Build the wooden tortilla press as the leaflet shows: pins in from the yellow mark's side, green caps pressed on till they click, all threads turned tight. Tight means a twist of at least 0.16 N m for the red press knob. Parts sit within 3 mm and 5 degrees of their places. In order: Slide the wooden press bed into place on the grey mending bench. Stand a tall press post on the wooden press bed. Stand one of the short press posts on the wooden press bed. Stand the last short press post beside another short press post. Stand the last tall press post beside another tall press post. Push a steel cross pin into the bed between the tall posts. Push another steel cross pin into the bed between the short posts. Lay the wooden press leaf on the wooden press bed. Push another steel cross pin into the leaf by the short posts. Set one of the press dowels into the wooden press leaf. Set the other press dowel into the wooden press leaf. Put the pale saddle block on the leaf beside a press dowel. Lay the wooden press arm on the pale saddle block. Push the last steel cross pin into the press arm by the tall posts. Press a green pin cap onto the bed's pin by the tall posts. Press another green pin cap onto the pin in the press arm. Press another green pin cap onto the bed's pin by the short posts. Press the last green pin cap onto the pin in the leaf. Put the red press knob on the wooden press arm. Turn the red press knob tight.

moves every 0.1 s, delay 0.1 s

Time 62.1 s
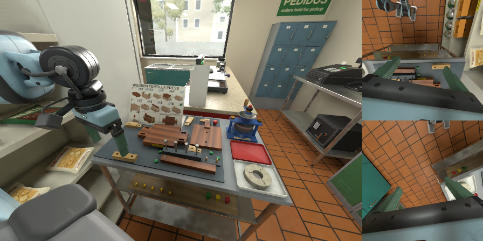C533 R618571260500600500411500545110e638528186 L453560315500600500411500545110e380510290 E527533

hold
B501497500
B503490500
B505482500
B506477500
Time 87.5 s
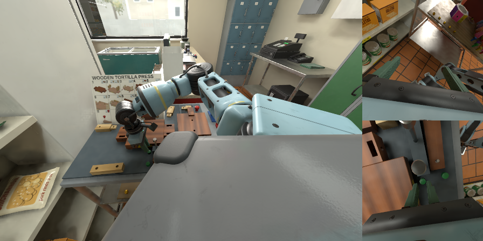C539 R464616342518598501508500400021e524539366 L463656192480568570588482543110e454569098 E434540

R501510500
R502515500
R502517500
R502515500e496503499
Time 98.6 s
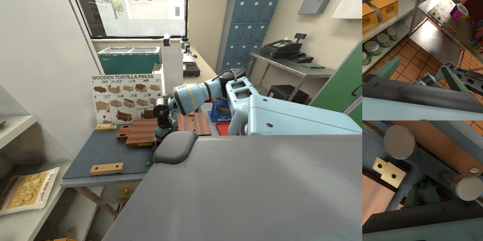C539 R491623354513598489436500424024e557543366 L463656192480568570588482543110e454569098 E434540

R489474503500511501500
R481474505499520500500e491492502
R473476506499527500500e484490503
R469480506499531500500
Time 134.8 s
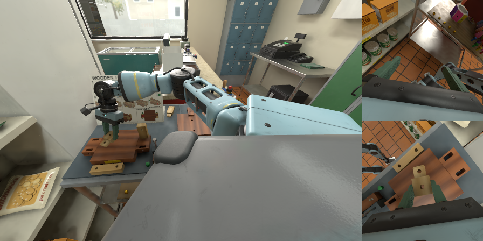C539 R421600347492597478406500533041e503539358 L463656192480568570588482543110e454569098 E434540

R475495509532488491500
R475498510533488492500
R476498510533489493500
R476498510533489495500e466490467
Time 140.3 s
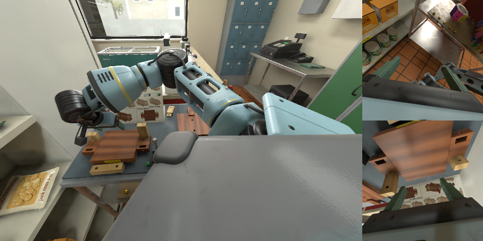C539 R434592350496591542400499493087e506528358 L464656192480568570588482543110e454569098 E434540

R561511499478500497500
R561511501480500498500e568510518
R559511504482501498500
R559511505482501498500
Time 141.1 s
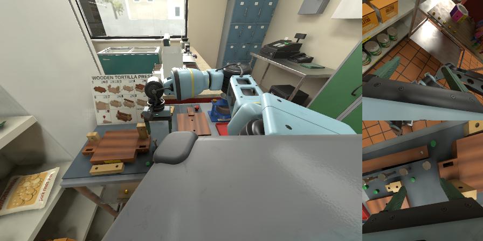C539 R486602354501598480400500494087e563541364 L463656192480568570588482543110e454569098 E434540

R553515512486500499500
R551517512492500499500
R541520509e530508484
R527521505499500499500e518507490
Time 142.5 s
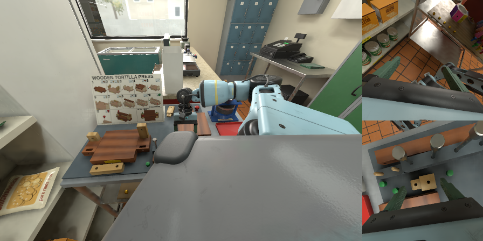C539 R511617358502594465400500495087e582546356 L463656192480568570588482543110e454569098 E434540

R500517498
R500515498
R500511498
R500506499
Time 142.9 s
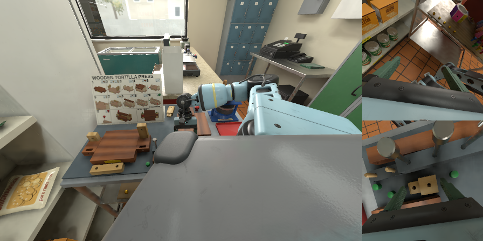C539 R511623357502594465400501495087e580546357 L463656192480568570588482543110e454569098 E434540

hold
hold
R500500500500500500460
R500500500500500500460
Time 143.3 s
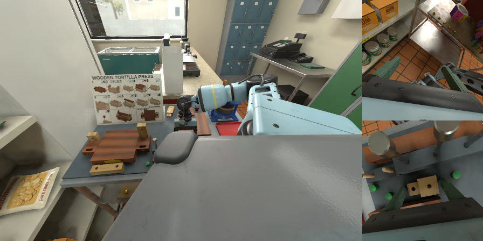C539 R511624357502594465400500495086e580546357 L463656192480568570588482543110e454569098 E434540

R500500500500500500460
R500499499500500500490
R500499499500500500490
R500500500500500500490
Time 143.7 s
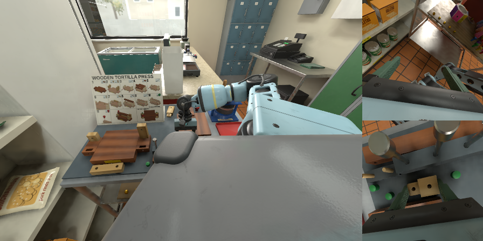C539 R511624357502594465400501495070e580546357 L463656192480568570588482543110e454569098 E434540

hold
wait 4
R500493500
R499484500
R493475502
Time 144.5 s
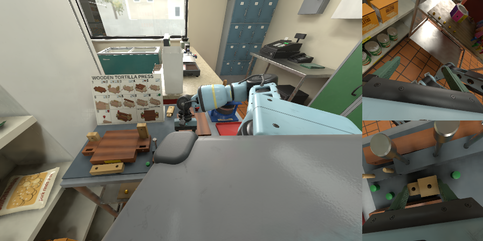C539 R511622357502594465400501495070e581546357 L463656192480568570588482543110e454569098 E434540

R485469504500501500500
R473465505500502500500
R463464503499504499500
R457465497499510499500
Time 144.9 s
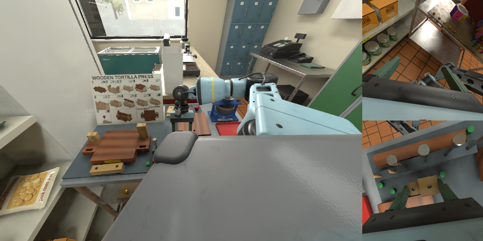C539 R502608359501594465400500497070e573544360 L463656192480568570588482543110e454569098 E434540

R454466491499517499500
R455471483498524498500
R457479476498529497500
R458490470498530497500
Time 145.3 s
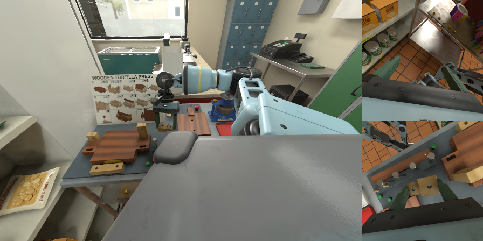C539 R482594353494593464403504526070e561541365 L463656192480568570588482543110e454569098 E434540

R457497467497531497500e473491506
R454501476497532497500e469488506
R450502487498532497500
R448508497499531497500
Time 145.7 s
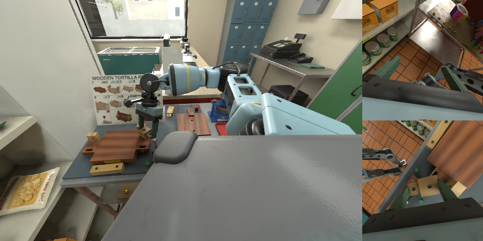C539 R463593342483593467426510567070e547536367 L464656192480568570588482543110e454569098 E434540

R446513502501531498500
R449520504504530499500
R452525503506529501500
R457527501507527502500
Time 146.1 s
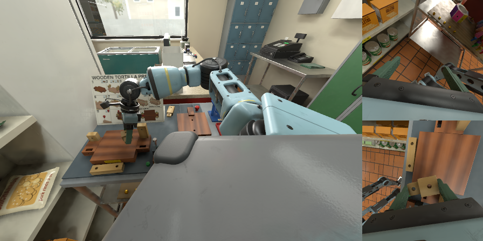C539 R440599342473594480464509593070e528535366 L464656191480568570588482543110e454569098 E434540

R465527501507523502500
R478521501505514502500e476501494
R489515501503507502500e486501496
hold
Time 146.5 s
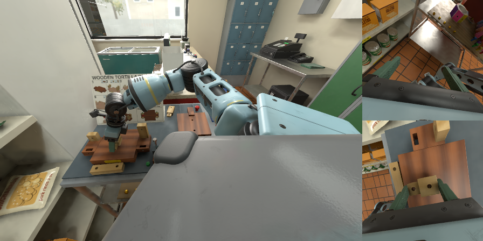C539 R427609342467594496491501600070e516535363 L464656192480568570588482543110e454569098 E434540

R500503501
hold
hold
hold
R501507501
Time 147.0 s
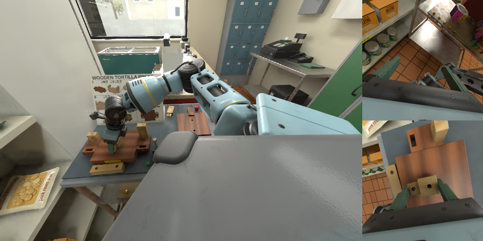C539 R426610342466594497492500600070e516536363 L463656192480568570588482543110e454569098 E434540

R501512501500500499500
R501509500
hold
hold
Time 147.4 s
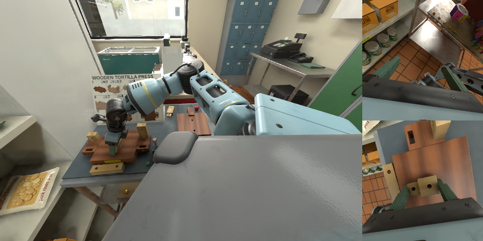C539 R426614342466594497492500600070e516537363 L463656192480568570588482543110e454569098 E434540

R500501500500500500516
hold
hold
R500500500
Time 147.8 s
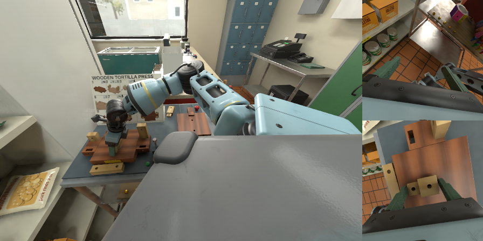C539 R426614342466594497492500600086e515537363 L463656192480568570588482543110e454569098 E434540

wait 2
R500496500
R500492500
R500486500
R500482501500501499500
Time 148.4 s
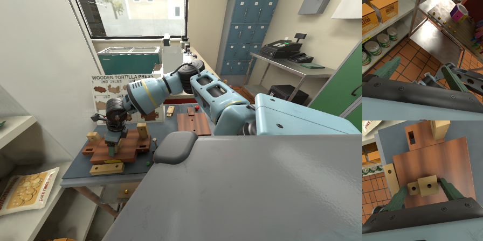C539 R426612342466594497492500600086e516536363 L463656192480568570588482543110e454569098 E434540

R500480501498504498500
R500482502495509495500
R500487504491516492500
R500493504488522489500e487494495
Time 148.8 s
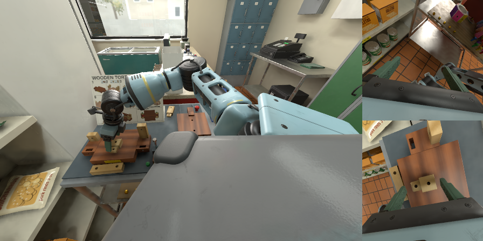C539 R426603343471596495502506600086e515533363 L463656192480568570588482543110e454569098 E434540

R501498504486525487500
R501498504486527486472
R502499504487527485500
R500496504488528485500
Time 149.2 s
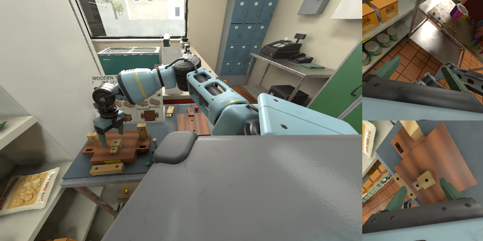C539 R427603345487598483543521588070e509533361 L463657192480568570588482543110e454570098 E434540

R500497504488528485500
R500497505488528484500
R499497505489528484500
R499497504490528485500
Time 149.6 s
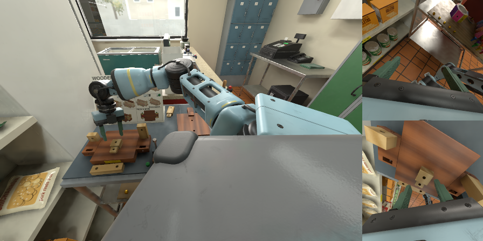C539 R427601347499595469580519556058e502535358 L463657192480568570588482543110e454569098 E434540

R499497504490528485500
R499498504490526485500
R499506502492520488500
R499512500495514492500
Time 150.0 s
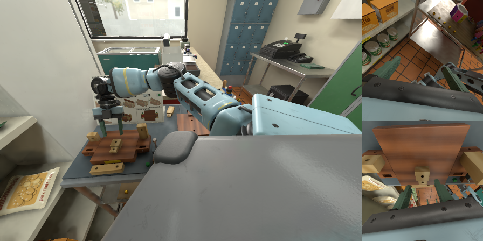C539 R426600349504589454598504517058e497539355 L463657192480568570588482543110e454569098 E434540

R500513499498507496500
R500511499
R500507499
hold
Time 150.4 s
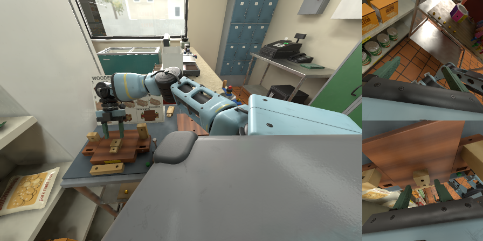C539 R426605348504587451600499508058e496541355 L463657192480568570588482543110e454569098 E434540

hold
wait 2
R500504498
R500509497e500501500
R501514496e500503500
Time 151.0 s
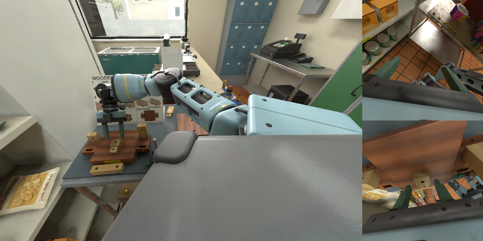C539 R426607348504587451600499508058e496542355 L463657192480568570588482543110e454570098 E434540

R500516495e500505499
R500514496
R500511497
R501506499
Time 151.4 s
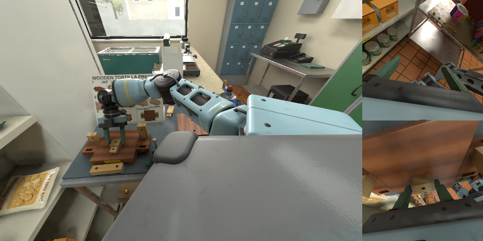C539 R426613346505587451600500508058e496543354 L463656192480568570588482543110e454569098 E434540

hold
hold
R500500500499500501460
R499500500499500501460
